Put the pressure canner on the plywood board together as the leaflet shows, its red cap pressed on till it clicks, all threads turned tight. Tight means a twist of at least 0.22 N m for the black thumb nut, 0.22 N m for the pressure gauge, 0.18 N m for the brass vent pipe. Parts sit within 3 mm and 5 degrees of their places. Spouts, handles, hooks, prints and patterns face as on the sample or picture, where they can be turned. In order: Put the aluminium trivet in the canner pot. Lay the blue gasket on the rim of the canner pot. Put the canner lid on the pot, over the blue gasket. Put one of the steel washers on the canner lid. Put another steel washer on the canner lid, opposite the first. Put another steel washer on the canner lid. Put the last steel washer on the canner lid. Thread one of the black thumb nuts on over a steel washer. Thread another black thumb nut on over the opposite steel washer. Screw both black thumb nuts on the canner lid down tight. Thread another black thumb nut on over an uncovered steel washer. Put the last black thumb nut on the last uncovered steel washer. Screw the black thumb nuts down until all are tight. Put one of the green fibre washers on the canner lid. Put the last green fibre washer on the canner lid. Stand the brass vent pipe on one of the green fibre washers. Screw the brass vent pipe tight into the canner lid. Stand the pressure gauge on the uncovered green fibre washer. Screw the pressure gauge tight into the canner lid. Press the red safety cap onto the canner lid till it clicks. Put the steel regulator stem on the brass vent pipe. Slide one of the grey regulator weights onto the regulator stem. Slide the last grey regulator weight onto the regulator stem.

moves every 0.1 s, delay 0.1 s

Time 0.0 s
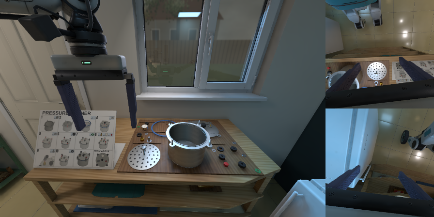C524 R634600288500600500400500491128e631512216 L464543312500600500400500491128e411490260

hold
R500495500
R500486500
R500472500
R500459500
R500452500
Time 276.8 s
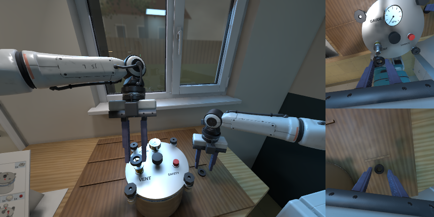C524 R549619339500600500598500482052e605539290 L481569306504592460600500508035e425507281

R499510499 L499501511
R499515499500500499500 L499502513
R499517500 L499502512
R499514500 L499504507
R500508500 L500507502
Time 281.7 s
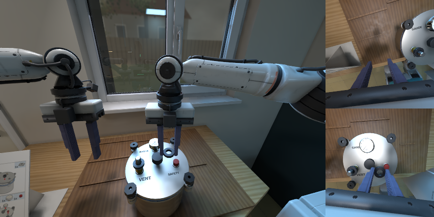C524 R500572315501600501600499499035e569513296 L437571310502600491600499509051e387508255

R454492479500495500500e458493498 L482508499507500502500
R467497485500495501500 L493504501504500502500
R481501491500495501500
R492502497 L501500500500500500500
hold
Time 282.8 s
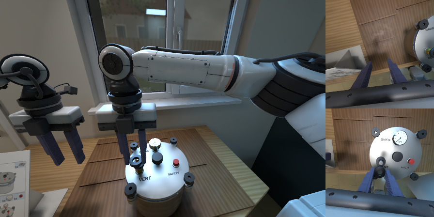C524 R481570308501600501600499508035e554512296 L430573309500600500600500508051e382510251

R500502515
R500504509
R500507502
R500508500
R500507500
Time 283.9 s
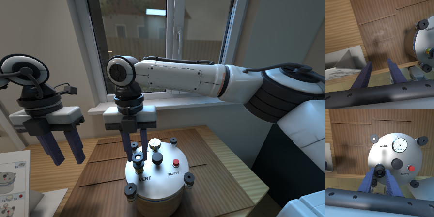C524 R481574313501600501600499508035e553515297 L430573309500600500600500508051e382510251

R500508500e502501500
R500510500e502503501
R500510500500500500516e502504502
R500506500e501502501
hold
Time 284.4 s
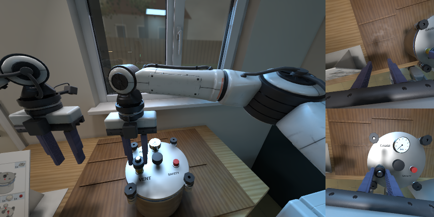C524 R481579313501600501600499508035e554516298 L430573309500600500600500508051e382510251

hold
hold
hold
hold
hold
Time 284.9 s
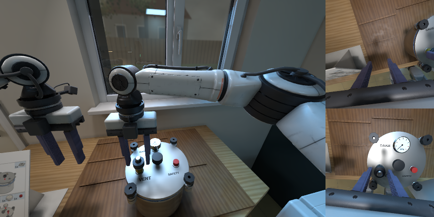C524 R481579313501600501600499508051e554516298 L430573309500600500600500508051e382510251

R500499500
R500492500
R501484500
R507482502
R517484505
R534486509e531495499
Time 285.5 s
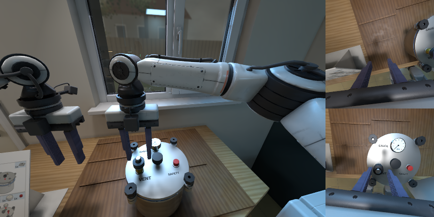C524 R483572314501600501600499508051e555514297 L430573309500600500600500508051e383510251

R548487512e544495497
R556488514e549498495
R558488515499500500500e548501493
R559488515e545503491
R559489515e543504488
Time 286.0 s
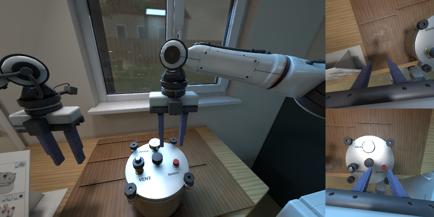C524 R511565321500600500600500508051e577513295 L430573309500600500600500508051e382510251

R559489515e539504486
R558489515e535505486
R556491514e531500483
R551492513e526496482
R538494510e517498487
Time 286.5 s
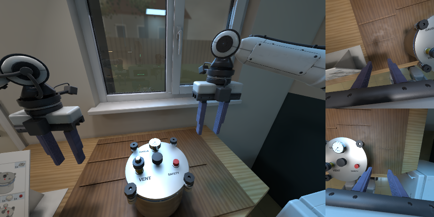C524 R543559330500600500600500508051e599515287 L430573309500600500600500508051e382510251

R523497506
R510499503
R503500501500500500500
hold
hold
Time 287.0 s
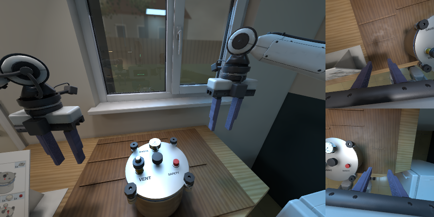C524 R553558332500600500600500508051e605515283 L430573309500600500600500508051e383510251

R499500500
hold
hold
hold
hold
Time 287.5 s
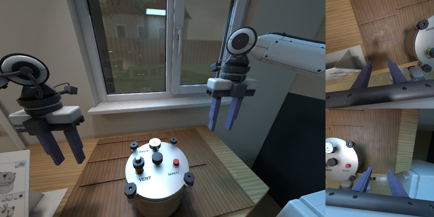C524 R552558332500600500600500508051e604515283 L430573309500600500600500508051e382510251

hold
hold
hold
hold
hold
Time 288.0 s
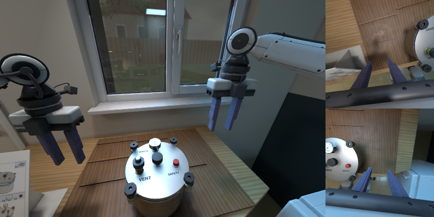C524 R552558332500600500600500508051e604515283 L430573309500600500600500508051e382510251

done
